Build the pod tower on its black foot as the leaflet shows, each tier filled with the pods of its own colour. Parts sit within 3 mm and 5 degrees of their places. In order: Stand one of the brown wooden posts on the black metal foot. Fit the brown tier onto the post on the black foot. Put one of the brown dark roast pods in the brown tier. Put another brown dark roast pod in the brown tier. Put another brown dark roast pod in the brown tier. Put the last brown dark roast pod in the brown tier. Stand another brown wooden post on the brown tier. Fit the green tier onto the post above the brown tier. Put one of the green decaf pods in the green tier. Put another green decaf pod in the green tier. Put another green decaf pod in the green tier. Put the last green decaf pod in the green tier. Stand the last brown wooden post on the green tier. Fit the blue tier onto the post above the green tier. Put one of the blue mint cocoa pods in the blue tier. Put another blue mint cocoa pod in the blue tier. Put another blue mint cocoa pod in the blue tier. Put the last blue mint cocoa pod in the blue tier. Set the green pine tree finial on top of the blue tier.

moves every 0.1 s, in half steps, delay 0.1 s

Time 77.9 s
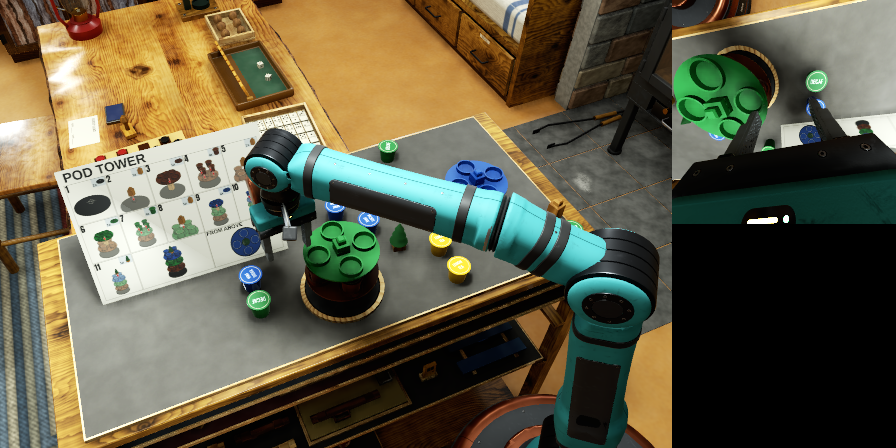C548 R464731433501600500412501453067

R419628468499486502500
R445616479
R470592487499494502500
R487556494
R497528498
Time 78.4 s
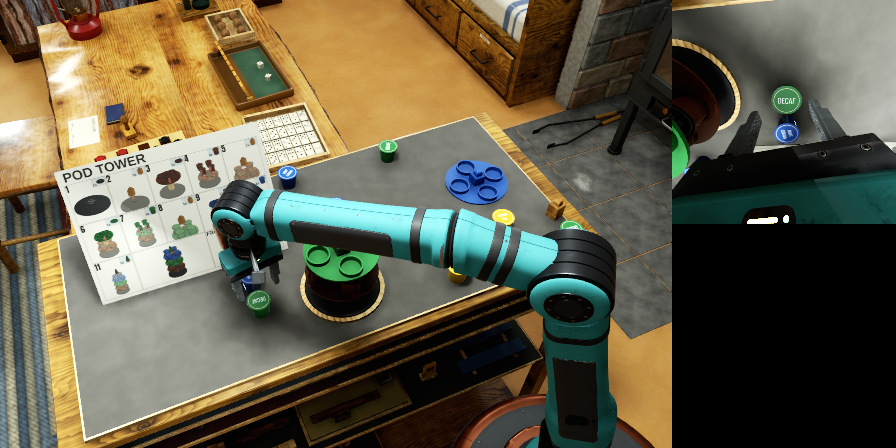C548 R452751429500600500415500448067

hold
hold
hold
hold
R503516499
R503534499
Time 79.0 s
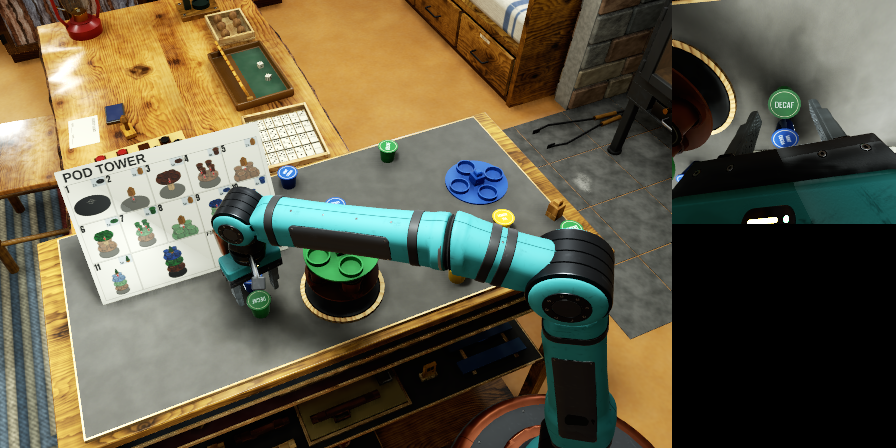C548 R451754428500600500415500447067

R503548499
R502546501
R503536499
R503524499
hold
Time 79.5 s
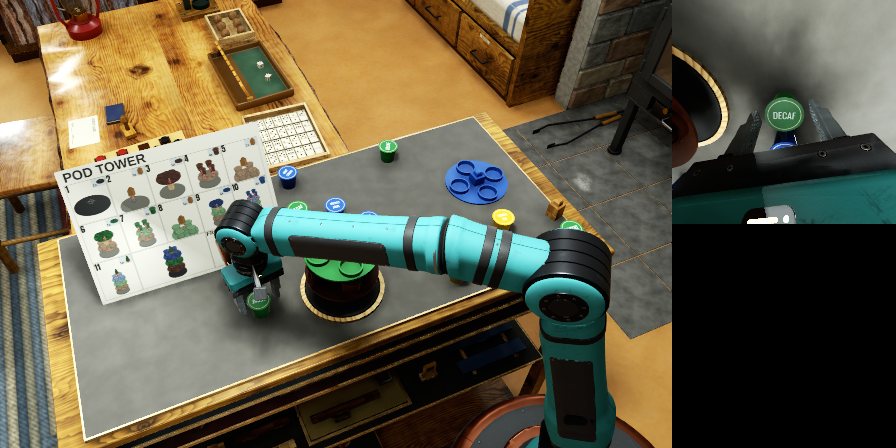C548 R451763429500600500415500447067

R503504499
hold
R503498499502500501481
hold
hold
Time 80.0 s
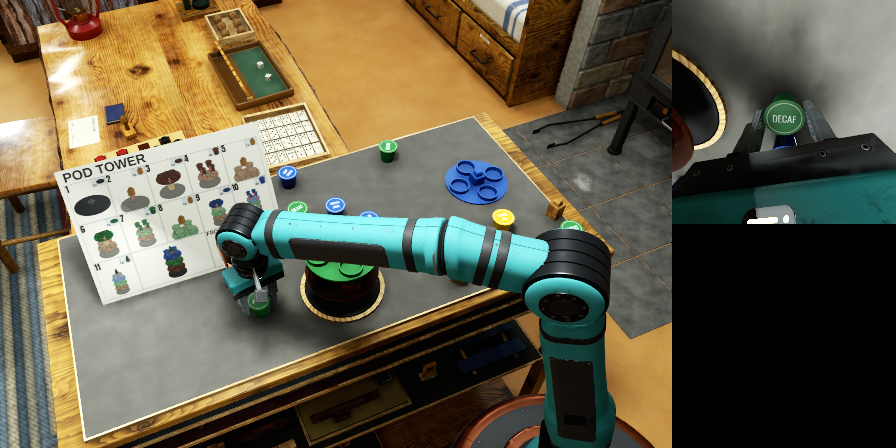C548 R451764429500600500415500447050

R503496499500500500500
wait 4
R503482499
R504462500500498500500
R512426503500492500500
R523394505500484500500
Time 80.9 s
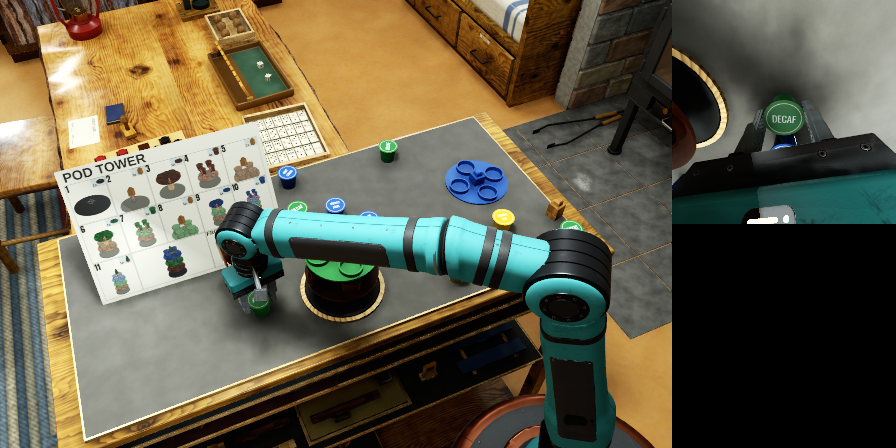C548 R451762429500600500415500447050

R537370509500472500500
R549360513500464500500
R560358516500458500500
R569362520500454500500
R587382526500452500500
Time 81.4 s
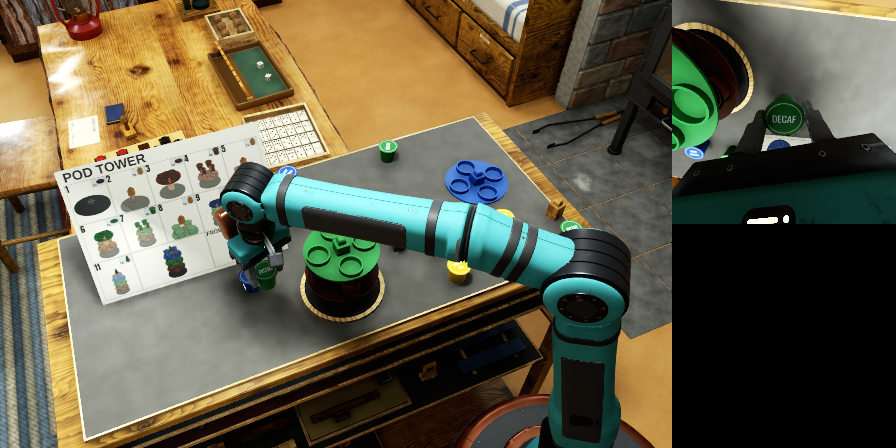C548 R458738431500600500426500432050

R602408532500454500500
R609446535500458500500
R605480533500464500500
R577506524500474500500
R550518515
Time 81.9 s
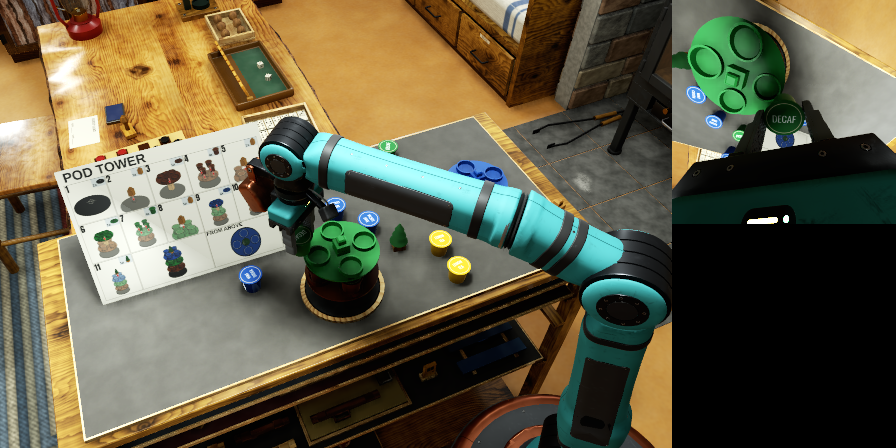C548 R477722437499600500451500413050

R523516506
hold
hold
R504498500
hold
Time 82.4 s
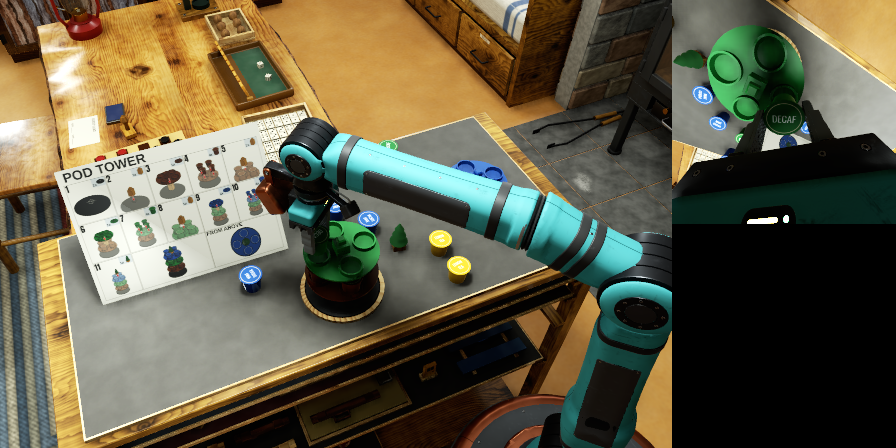C548 R483725439500600500456500410050

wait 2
R504510498
R502524499
R502532499
R502530499
R504520498
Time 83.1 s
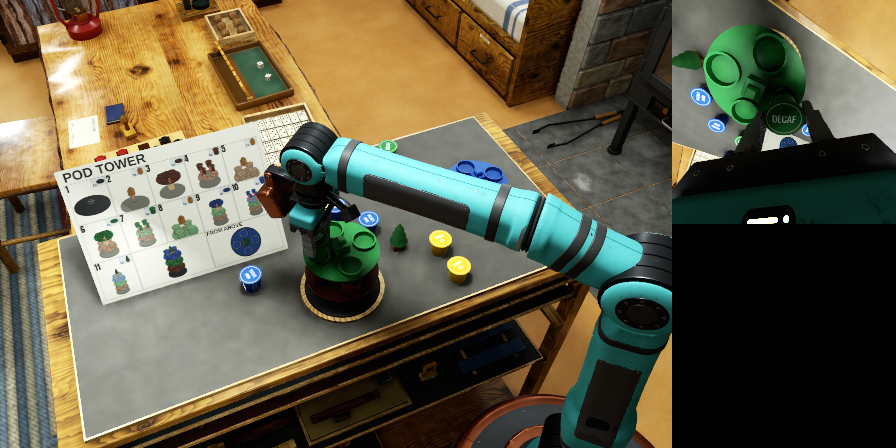C548 R483728439500600500456500410050

R504514498
hold
R503502501500498500515
hold
hold
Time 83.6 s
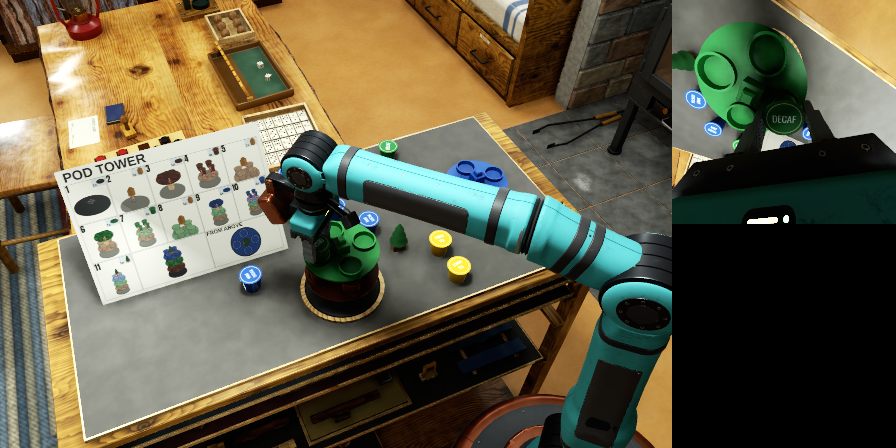C548 R483731439500600500456500410060

hold
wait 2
R502480499
R503464501500502500500
R502446510499506498500
R502440523498512496500
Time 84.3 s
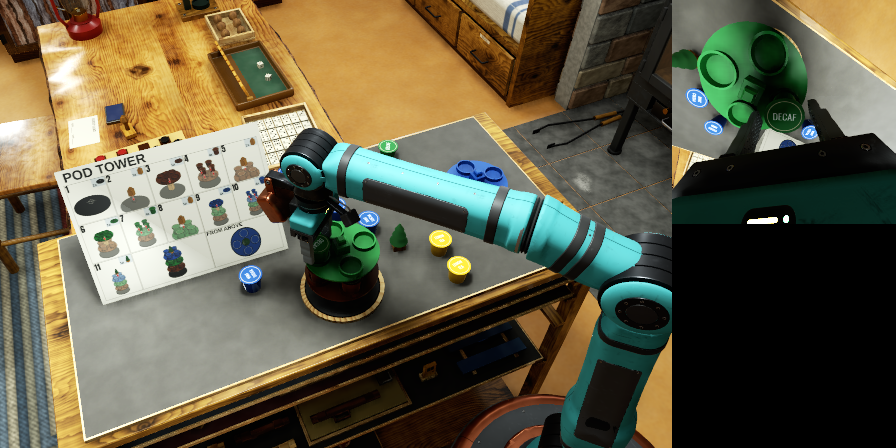C548 R483728439500600500457500410065

R500450555496526491500
R498470584491540487503
R499498606489550483500
R501520618487556482500
R504538619484560482500
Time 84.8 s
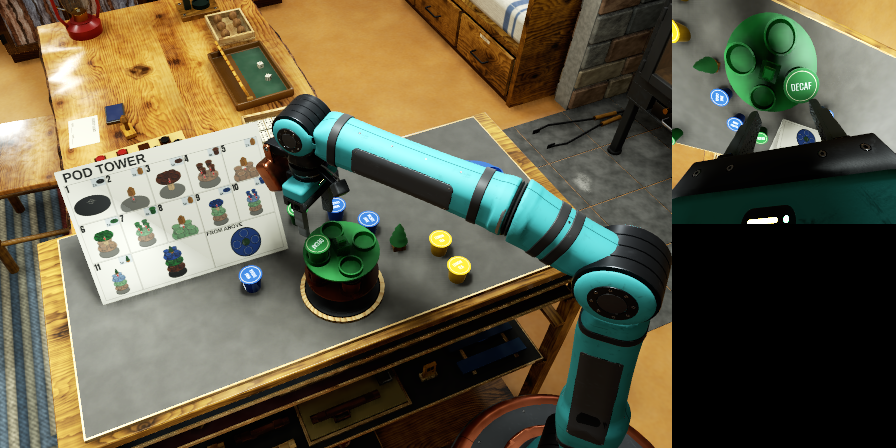C548 R482722453507600494437500422068

R505548618483560483500
R499556616481560485500
R495558614480558486500
R490562614479558488500
R482564614478556490500
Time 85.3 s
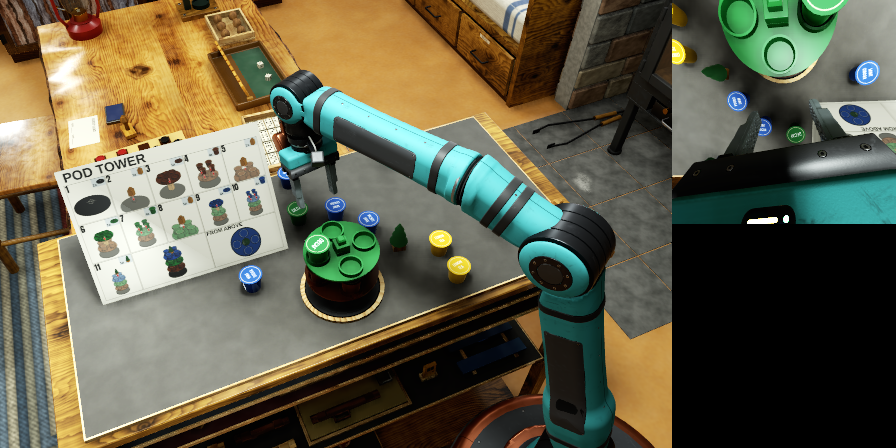C548 R482731474512597479413500451068

R474566609477554492500
R463566597479552494500
R450566569480544497500
R441564539486536499500
R448556509490522501500
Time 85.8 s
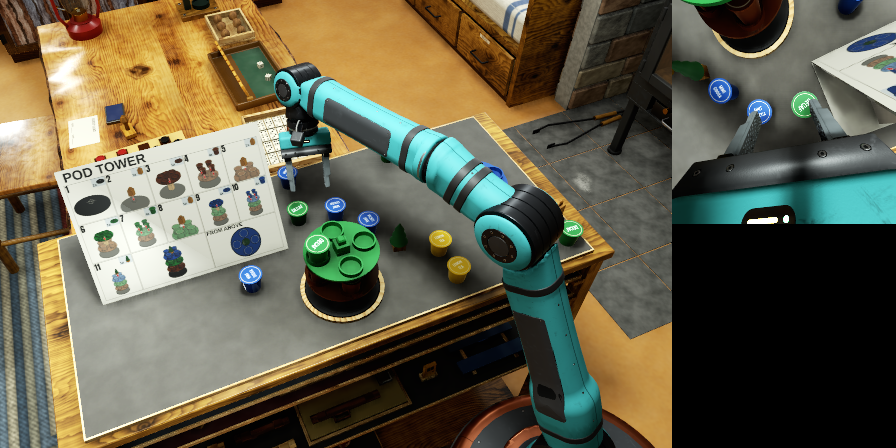C548 R474746496504591459401500490068

R466542495
R484524491498506500500
hold
hold
hold
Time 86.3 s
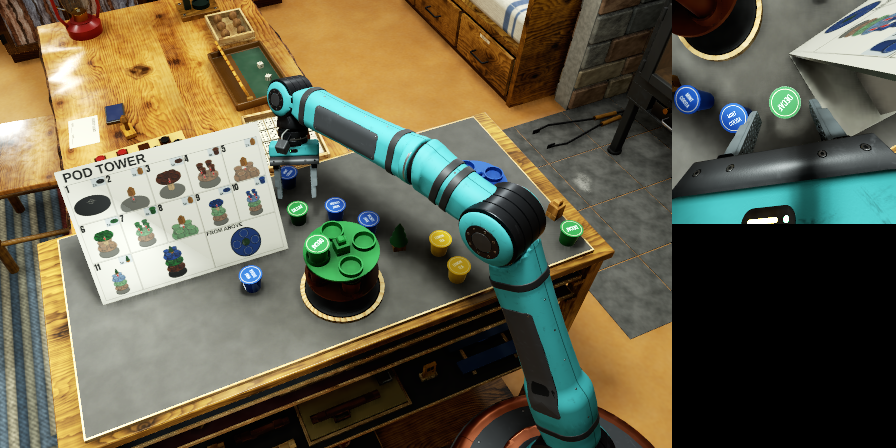C548 R468753496501590456400500498068

hold
R502516490
R502534480
R503546474
R503546474
R502536480
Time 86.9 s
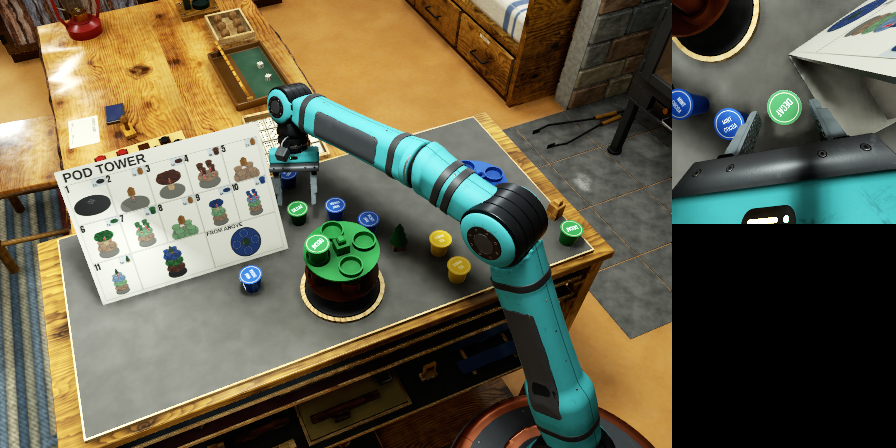C548 R468758494501590456400500498068

R504524486
hold
R504504496
hold
R502498500500500500480
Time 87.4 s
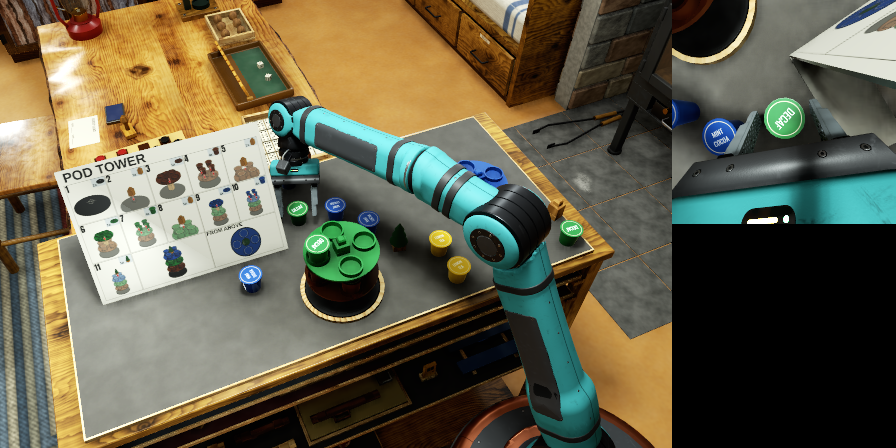C548 R468764491501590456400500498068

hold
R502496500
hold
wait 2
R502482506
R504462512
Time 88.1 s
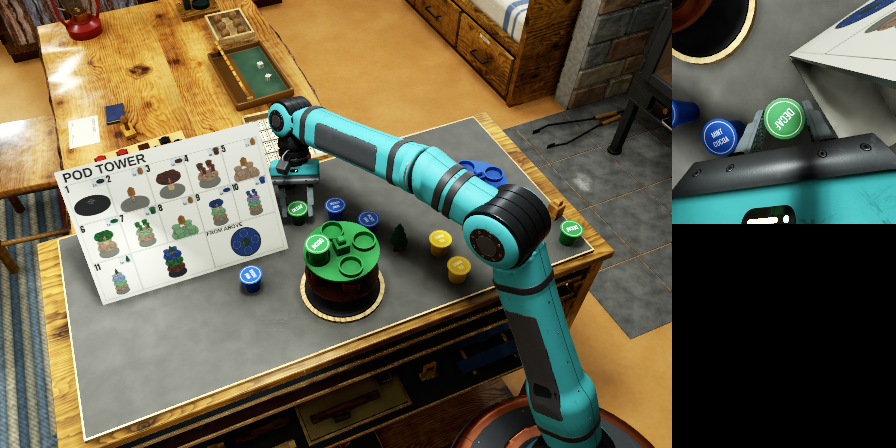C548 R468764491501590456400500498050

R516430510500502502500
R532404497500508502500
R547380465500512502500
R555372433500516500500
R555372408500518500500
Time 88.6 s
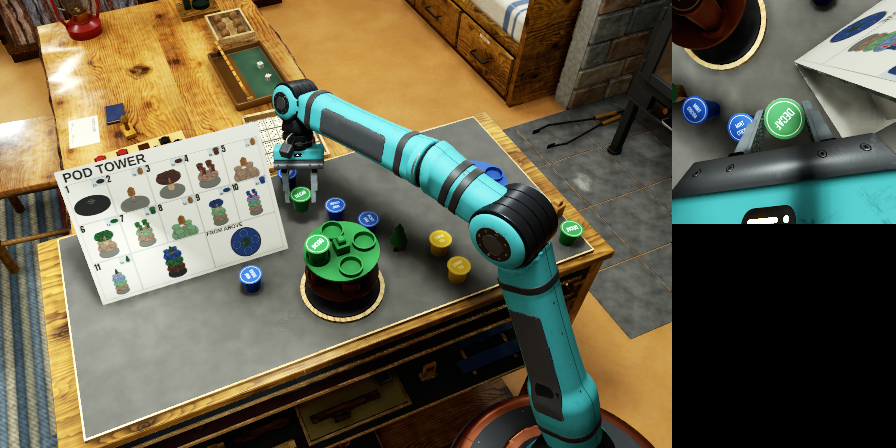C548 R472750491499590456400500501050

R553378394500518500500
R553388383500518500500
R554402377500518500500
R553430376500518500500
R551460384500516500500
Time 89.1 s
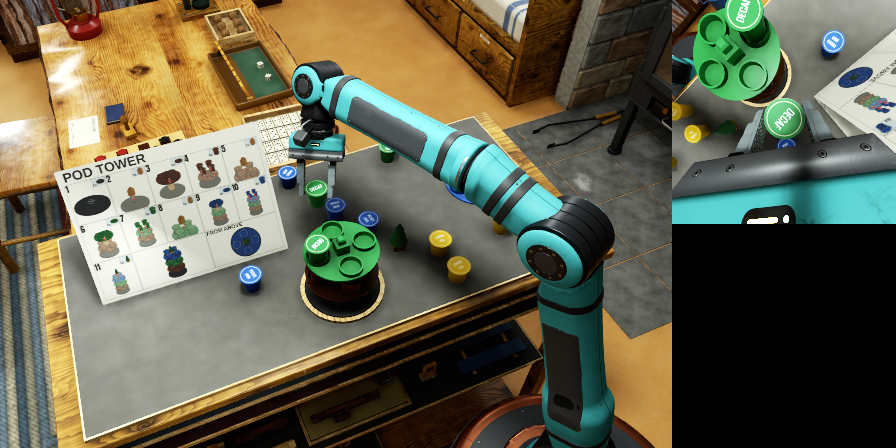C548 R482727470494590457401500514050

R538490413
R526510444500506500500
R513514473
hold
hold
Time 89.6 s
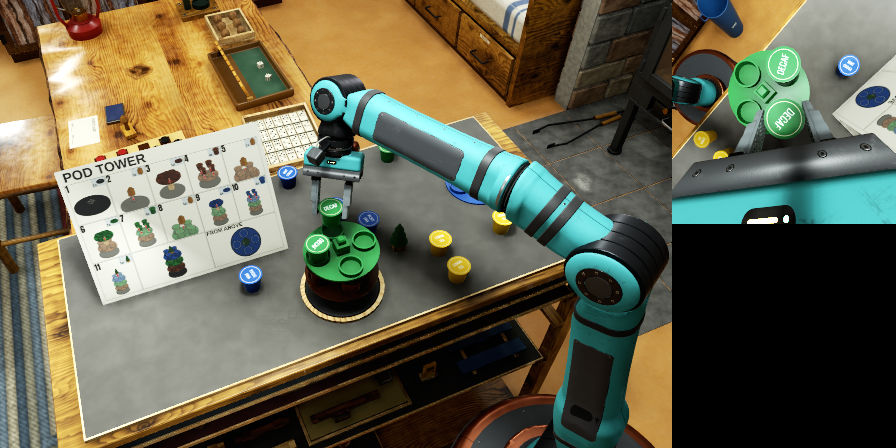C548 R489724454491590458402500521050

hold
hold
R502510500
R500522498
R500530498
R500530498
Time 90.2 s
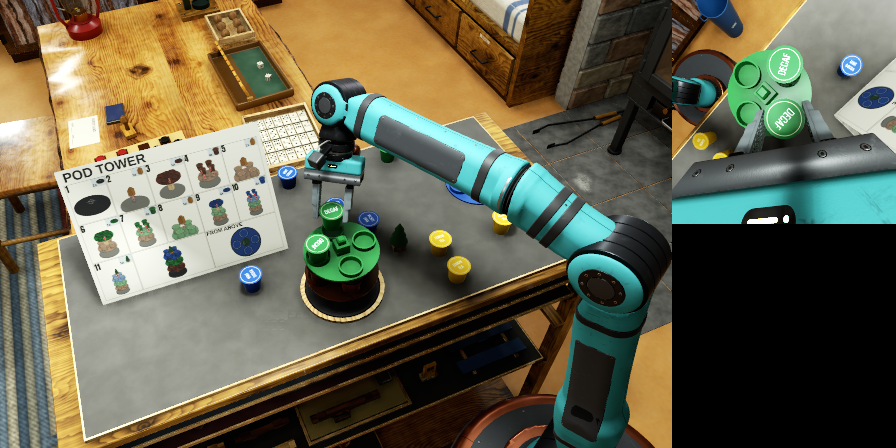C548 R489726453491590458402500521050

R502522500
R502514500
hold
R502502500500500500515
hold
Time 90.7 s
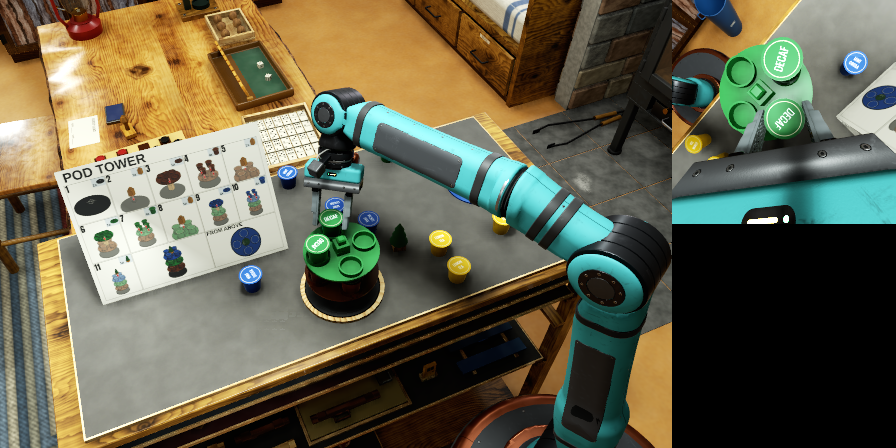C548 R489730453491590458402500521050

hold
hold
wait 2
R504482499
R504464501
R506448509500498500500
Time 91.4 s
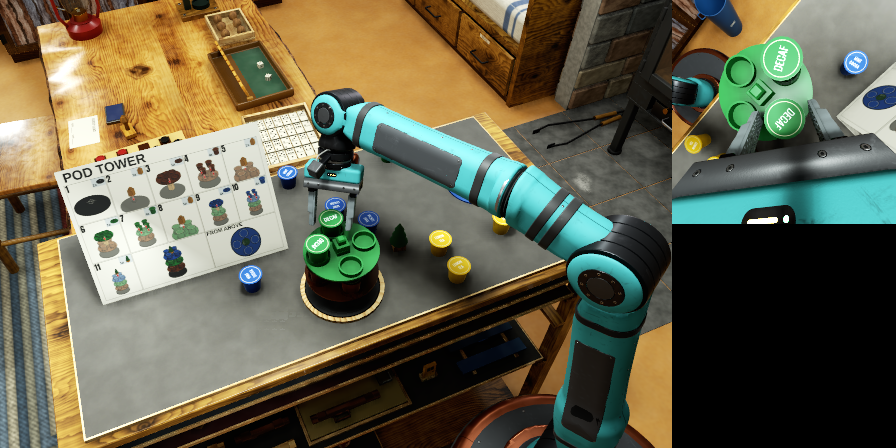C548 R489730453491590457402500521065

R511446524504496499500
R524464556508488498500
R539488590512480498503
R551512621516474499500
R556530639518470499500
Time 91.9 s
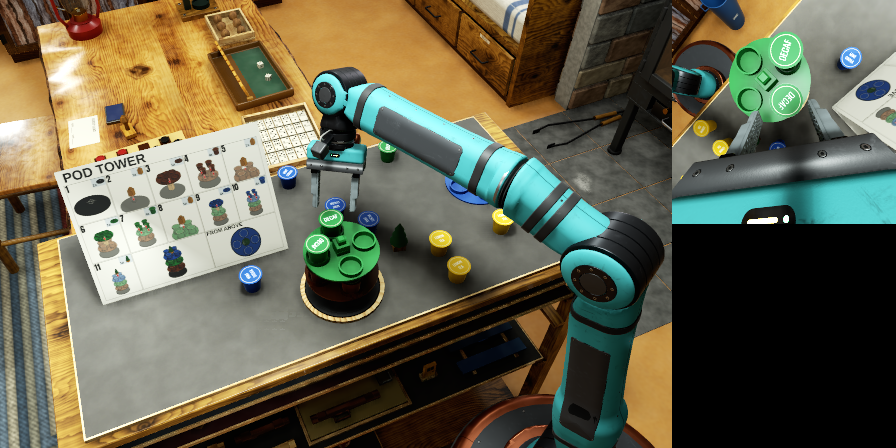C548 R492722461493592460401500516067

R560538646520468500500
R560544648522468498500
R561546648522468499500
R560546649522468500500
R560546650522466503500
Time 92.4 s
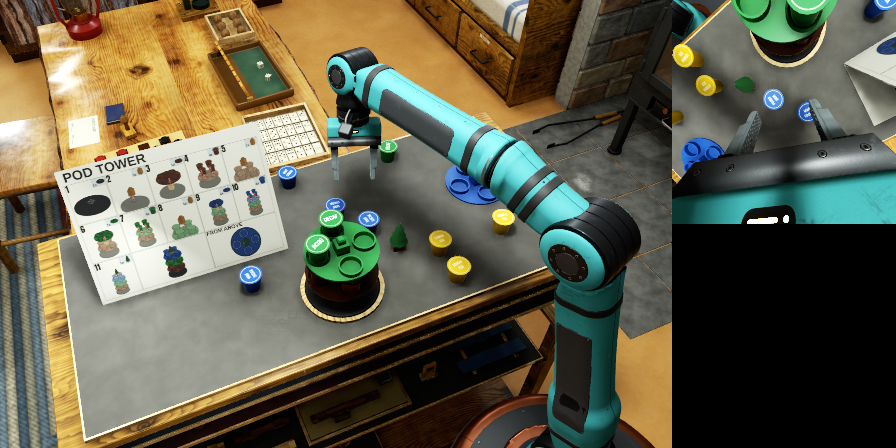C548 R504731493502596473400499492068

R559544649522466504500
R557544648521466505500
R556544648522468504500
R556548650521468505500
R555550646521468506500
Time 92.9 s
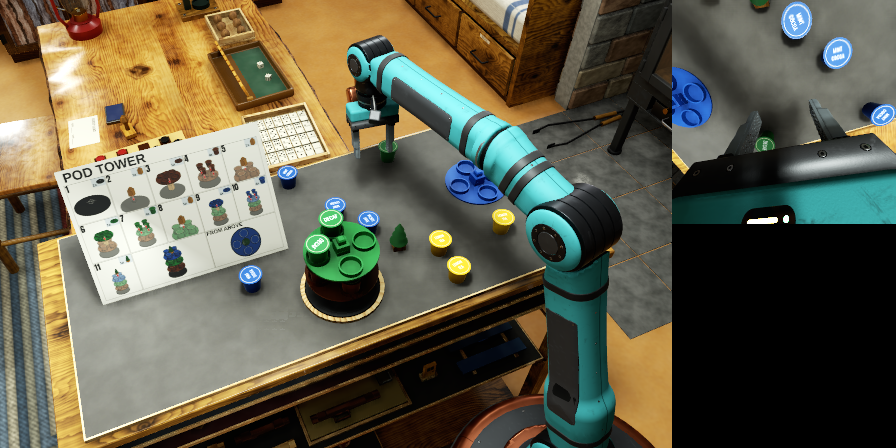C548 R514739520503599486404499472068

R550554631519472507500
R541556609517476507500
R528552574513484506500
R517542544507490503500
hold
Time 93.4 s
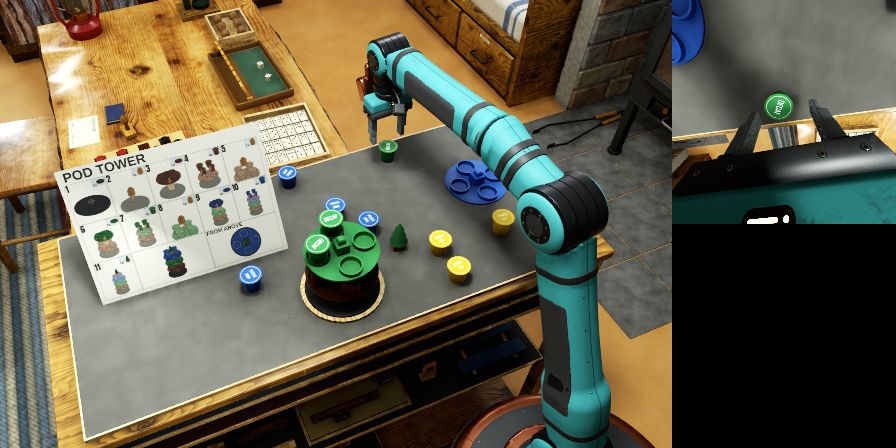C548 R524750545500600498411499454068

R503512506
hold
hold
hold
hold
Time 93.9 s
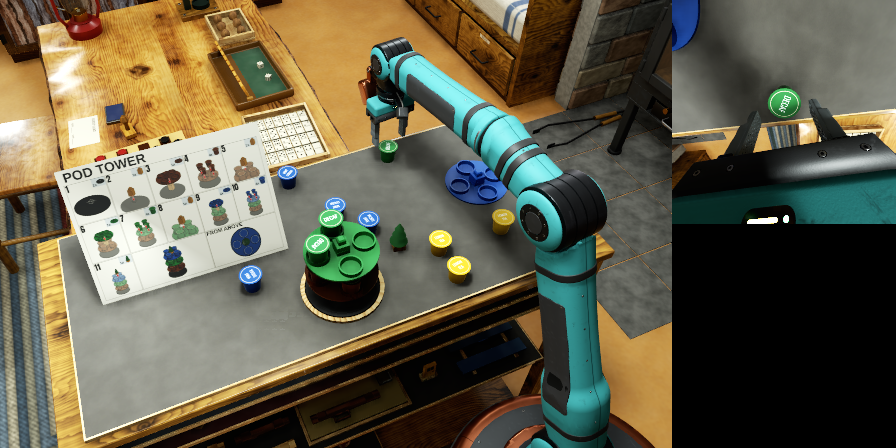C548 R525754548500600499412500453068

hold
hold
R497496496
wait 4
R501516498
R501534498
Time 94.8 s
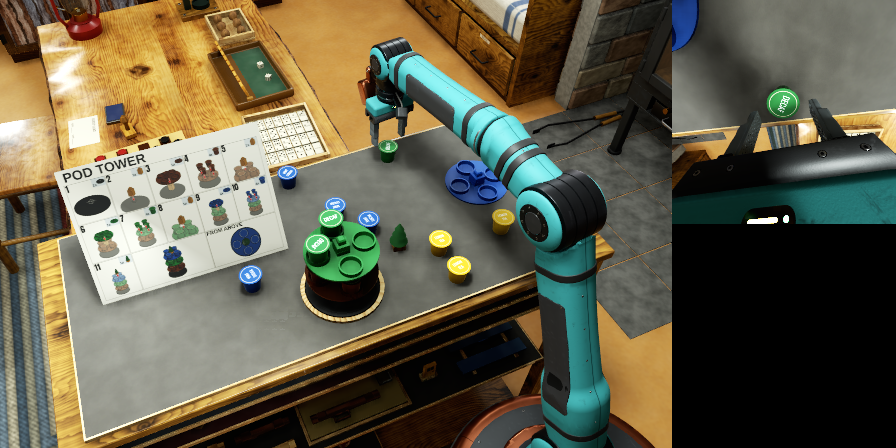C548 R524754547500600500412500453068

R502546496
R502548496
R502536496
R501526498
hold
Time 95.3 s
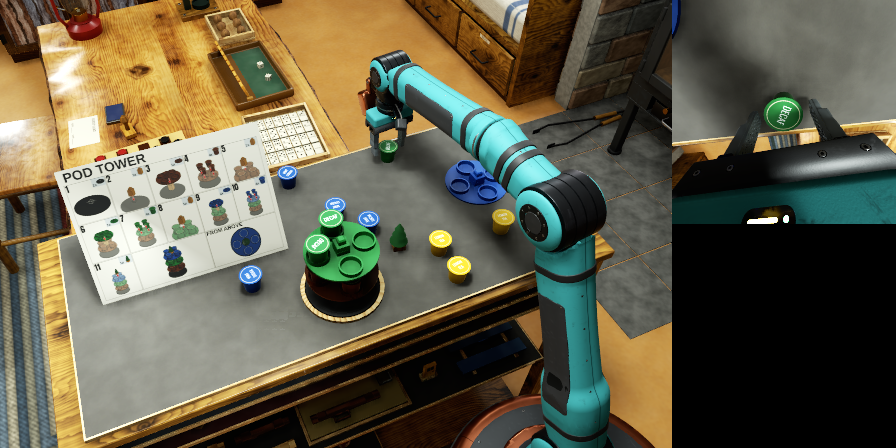C548 R524763547500600499412500453068

hold
hold
R501498498502500501480
hold
hold
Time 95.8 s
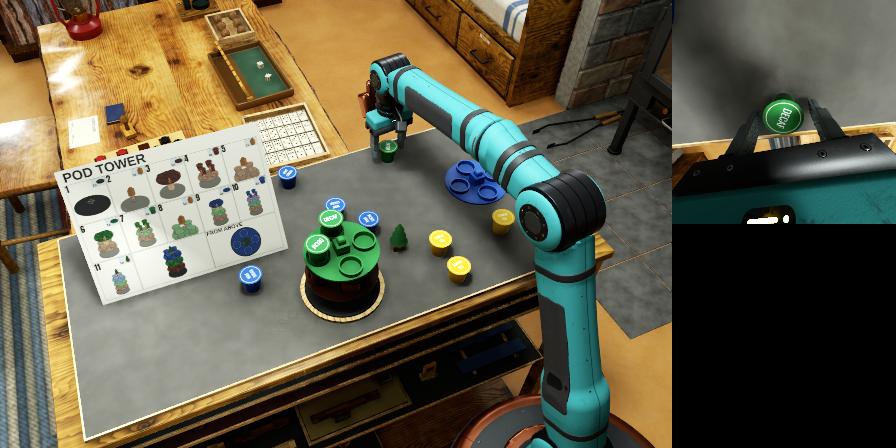C548 R524764547500600500412500453055

hold
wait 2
R501478498
R499458493500498500500
R495430468500492500500
R490414435500484500500
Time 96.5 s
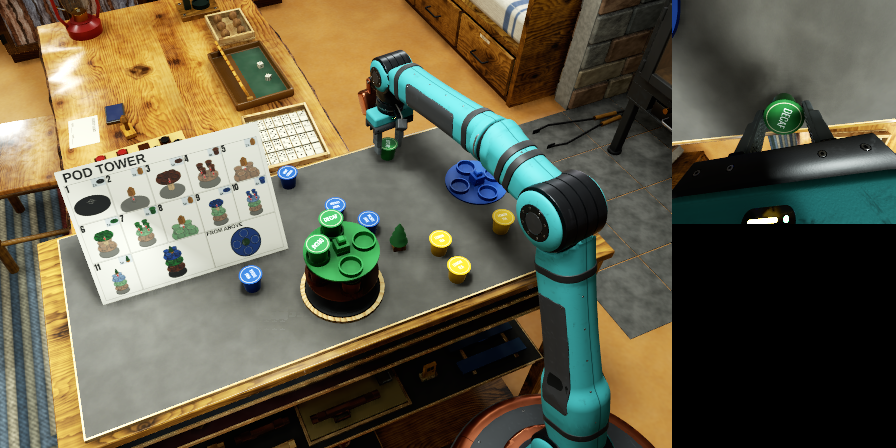C548 R524760547499600500412500452050

R482408396500476500500
R477414366500468500500
R472424347500464500500
R472432341500460500500
R472438338500460500500
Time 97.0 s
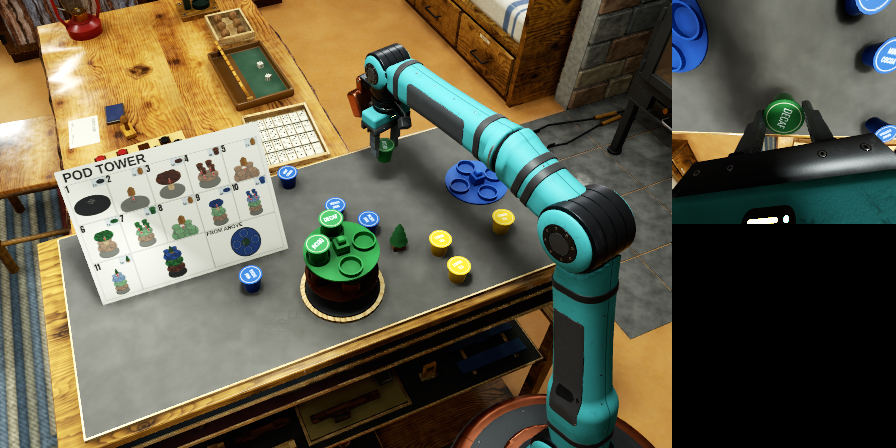C548 R520744524500600500423500436050

R472440337500460500500
R471440336499460499500
R473440336497460500500
R472442335498460501500
R473442335498462501500
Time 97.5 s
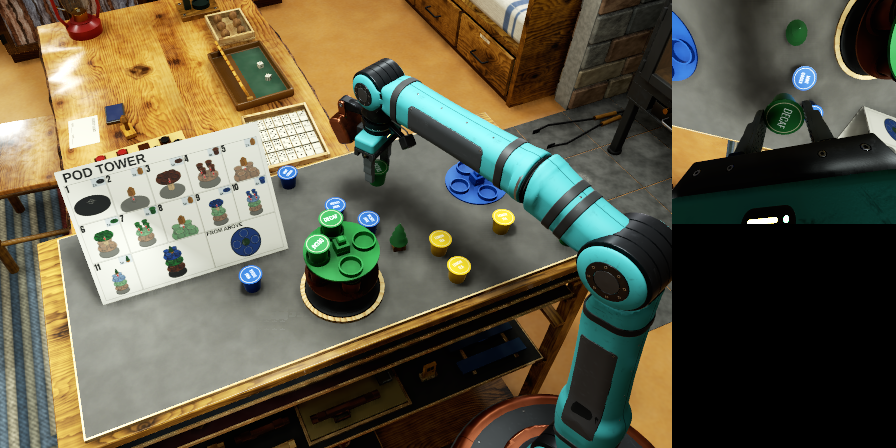C548 R514732492500600500444501417050

R470444334498462501500
R472448337498462501500
R473462346498464501500
R478478362498466501500
R481498396498476501500
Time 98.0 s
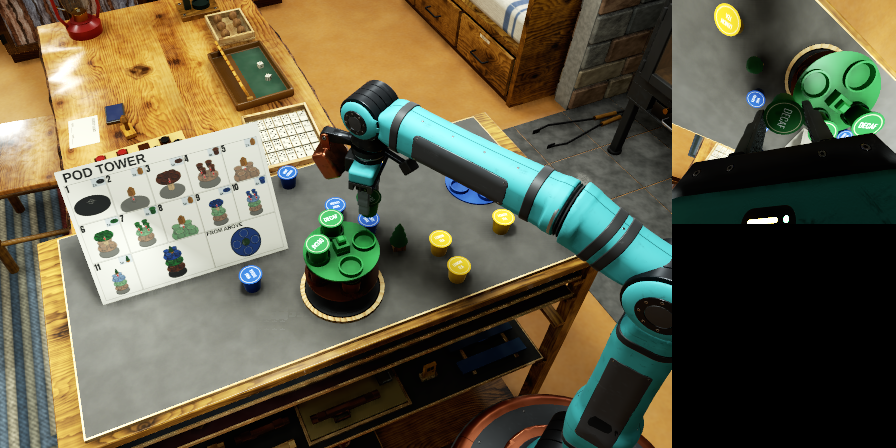C548 R508723459500600501468501405050

R488512435498484501500
R493516467
hold
hold
hold
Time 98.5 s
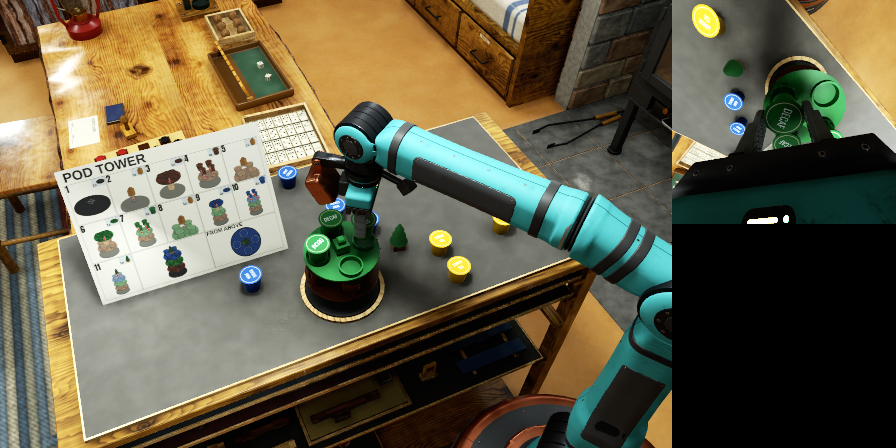C548 R506724448500600500477500403050

hold
hold
hold
R504498501
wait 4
R504510499
R502522500
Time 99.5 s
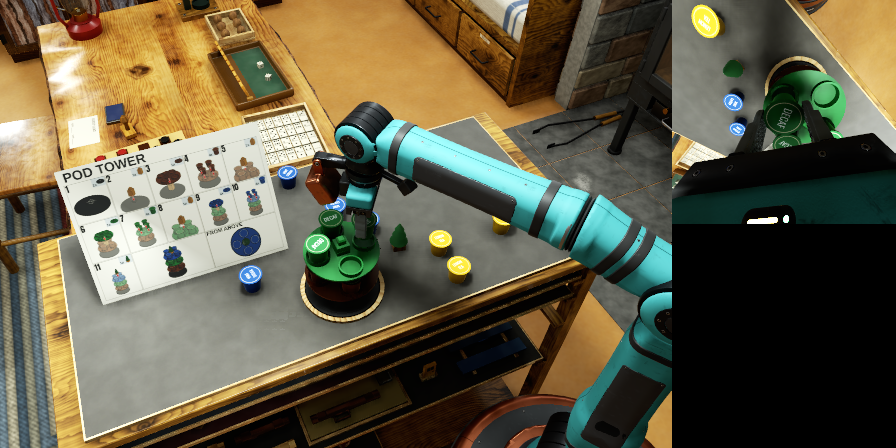C548 R506724448500600500476500403050

R502530500
R502530500
R501522498
R503514497
hold
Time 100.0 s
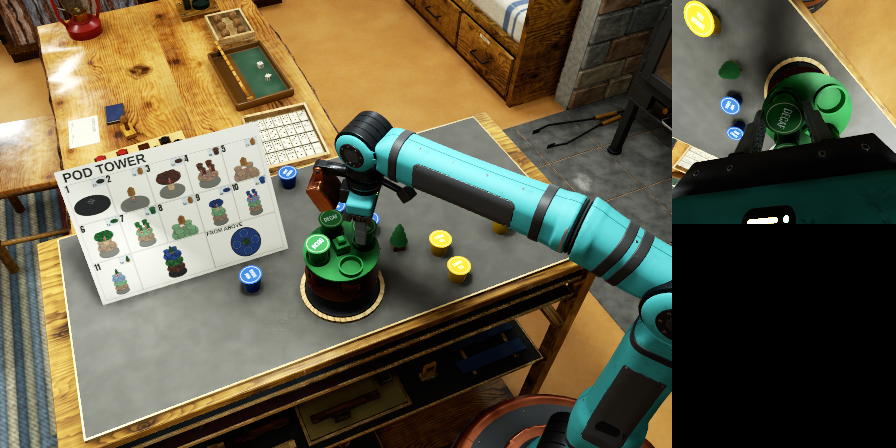C548 R506730449500600500476500403050

R502502500500500500516
hold
hold
hold
hold
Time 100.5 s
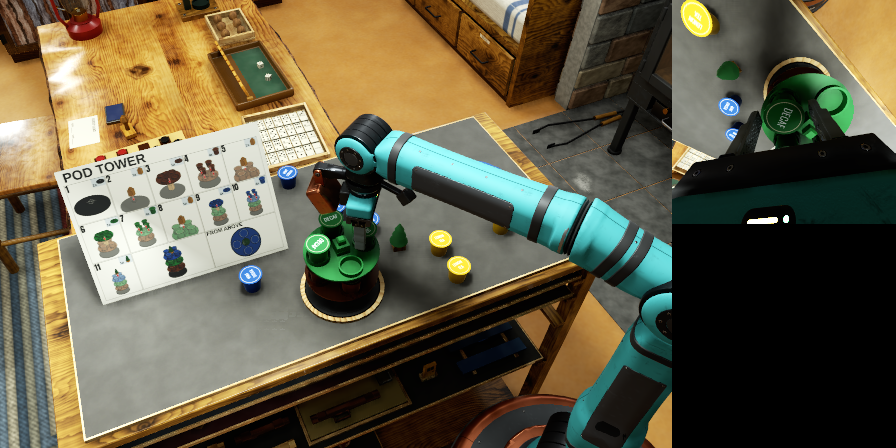C548 R506731448500600500476500403066

hold
R502480500
R504464499
R517448502
R538448505500502500500
R577464514500506500500
R615484524500510500500
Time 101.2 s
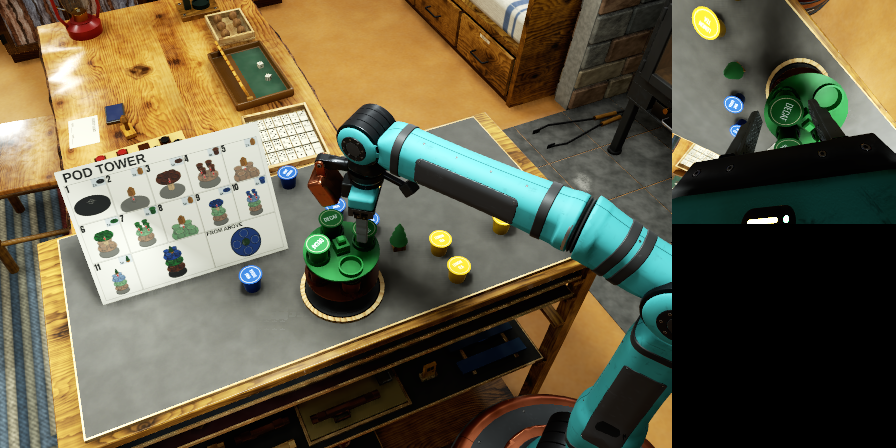C548 R508725449500600500476500403066

R644508532502512500500
R658522534502514499500
R664532534502514499500
R664536536500514500500
R665538534500514500500
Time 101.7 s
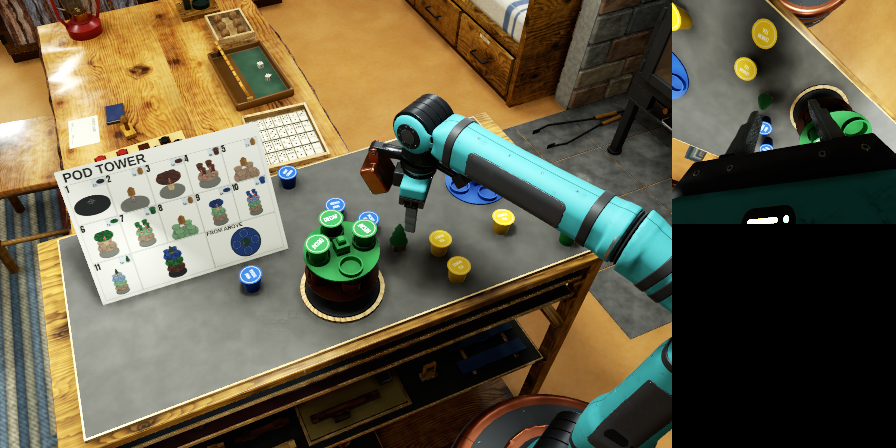C548 R535726455500600500469500405066

R663540536499514498500
R665540535501514497500
R665540536501514497500
R664538535502512499500
R664538535502512499500
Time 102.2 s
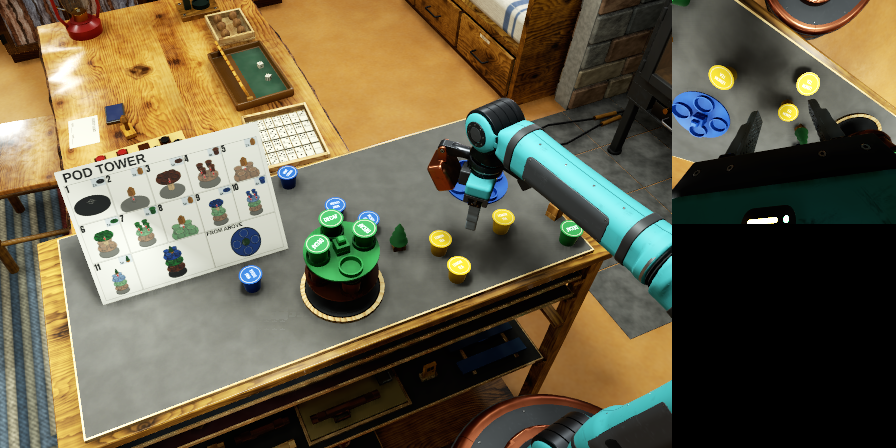C548 R571735463499600499458499409066

R664540534501514497500
R664540536501514497500
R664542536501514497500
R662544536501514497500
R647548530501512497500
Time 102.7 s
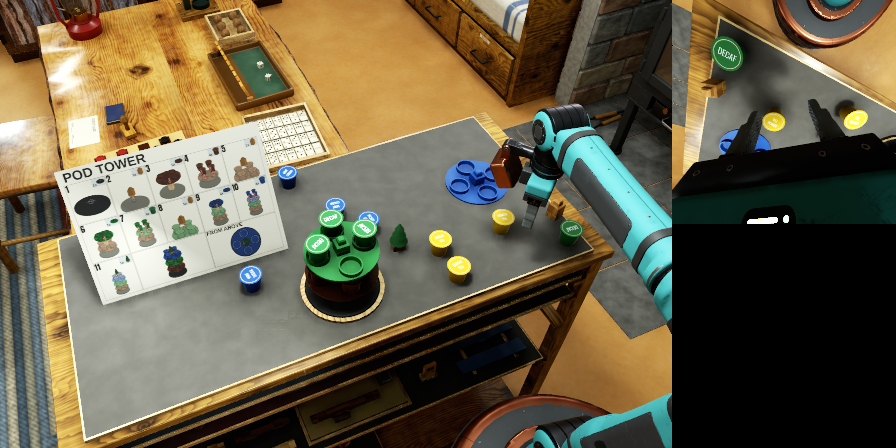C548 R600742470499600500451499413066

R626552526501510497500
R590550517
R556544510501504497500
R527528504
hold
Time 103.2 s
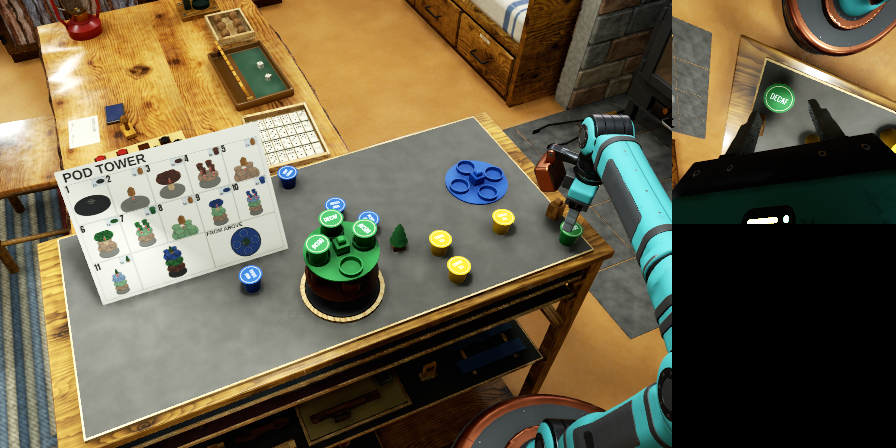C548 R623752475499600500445499416066

hold
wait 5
R499498498
hold
hold
R502518499
